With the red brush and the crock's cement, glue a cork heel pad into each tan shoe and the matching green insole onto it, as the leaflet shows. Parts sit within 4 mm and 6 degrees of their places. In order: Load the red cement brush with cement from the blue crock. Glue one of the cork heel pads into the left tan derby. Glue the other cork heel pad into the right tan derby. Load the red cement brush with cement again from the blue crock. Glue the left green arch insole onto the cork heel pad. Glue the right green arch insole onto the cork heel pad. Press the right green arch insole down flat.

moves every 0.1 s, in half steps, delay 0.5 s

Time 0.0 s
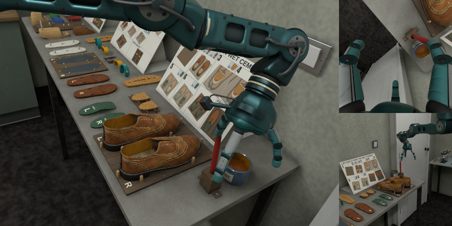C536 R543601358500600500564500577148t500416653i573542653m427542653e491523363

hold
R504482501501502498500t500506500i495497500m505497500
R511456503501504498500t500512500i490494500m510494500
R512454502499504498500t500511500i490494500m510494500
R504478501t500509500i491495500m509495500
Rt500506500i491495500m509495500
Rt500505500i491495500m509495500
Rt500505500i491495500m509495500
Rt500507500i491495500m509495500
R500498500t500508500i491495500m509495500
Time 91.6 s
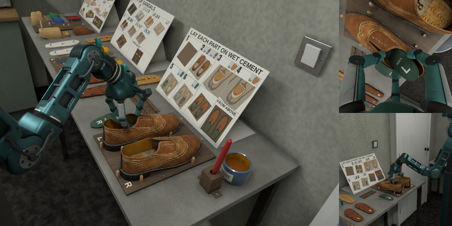C536 R474627422514599509415517449056t500465652i532519653m468518653e424603355

Rt500496500i483490494m517490493
R498498499t500491500i488493495m512493495
Rt500486500i494497496m506497496
Rt500484500i500500498m499500498
Rt500489500i503502499m497502499
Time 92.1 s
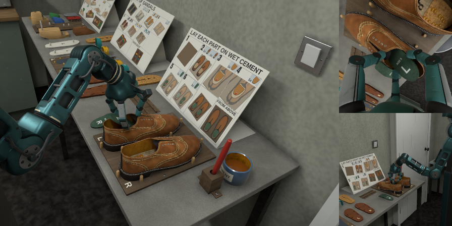C536 R474627422514599509415517449056t500465652i532519653m468518653e424603355

Ri505503500m495503500
R491498495i507504500m493504500
R447498467i509505501m490506501
R406510443501500498500i509505501m491505501
R417560450505498489500m493504501
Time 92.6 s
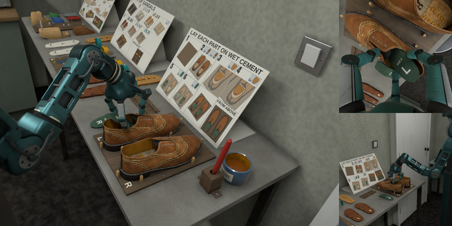C536 R474627422514599509415517449071t500447652i534520651m466520651e424603355

R454608472510498480500
R484594489508498486500
R498550499
R505516506
R503508503
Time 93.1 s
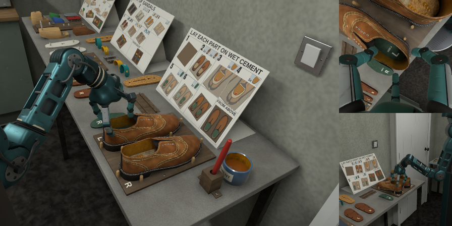C536 R459635413520597511417523450090t500446652i546526652m454526652e415607342

hold
hold
R502498501
R502486501t500502500
R502462501t500503500
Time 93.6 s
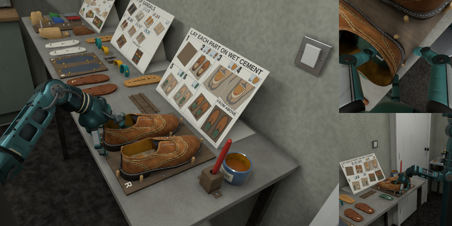C536 R459644413525596515418529450092t500445652i546527652m453527652e412608333

R499440502t500504500i497498500m503498500
R491426503501500498500t500505500i495497500m505497500
R477426506503498497500t500505500
R452446513504496493500t500505500i496497500m504497500
R427470522507494490500t500505500i496498500m504498500
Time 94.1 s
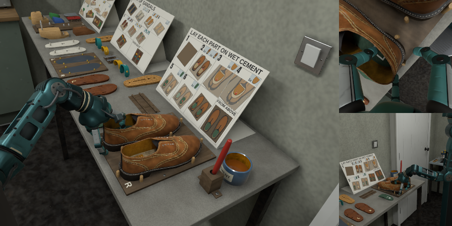C536 R459641413524596515418528450091t500446652i546527652m453527652e412608334

R409488531510494486500t500501500i499499500m501499500
R403498538513492485500t500505499i493496499m507496499
R405502547513490485500t500502500i498499500m502499500
R412504557513490483500t500505500i494497500m506497500
R421502570514490481500t500500501i501501501m499500501
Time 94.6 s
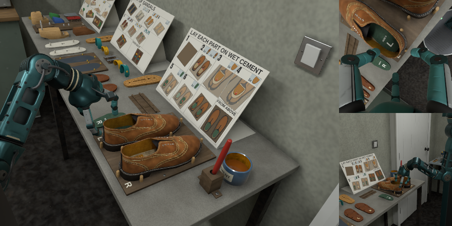C536 R450625416528594519421534449077t500453652i541523652m459524652e411608338

R426502578516488482500
R439502586516488482500
R454502591516490482500
R470502593513490483500
R481502590513490485500
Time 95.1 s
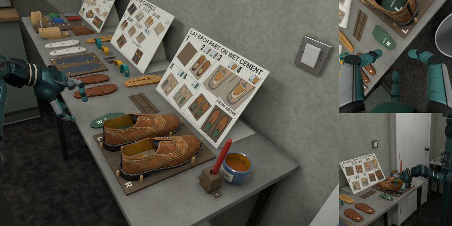C536 R425625432542584534434554448068t500457652i536521652m464521652e407607342

R491502571510492488500
R495502544507496492500
R498500520505498497500
hold
hold
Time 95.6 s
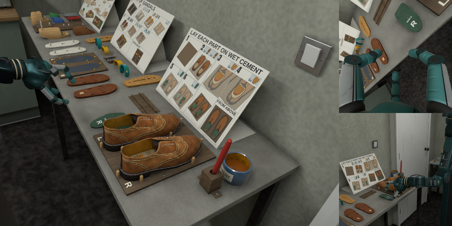C536 R415625456551572548448570451070t500457653i538522653m462522653e400603356

hold
B499500499
B496500489
B489500472
R503498497 B482501454
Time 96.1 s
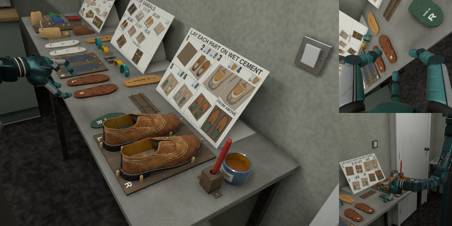C536 R415625460552569550450572452070t500457653i538522653m462522653e399601360

R507498496500500500500 B477501443
B477501441
B480501448
B486501463
R493502504 B493500483
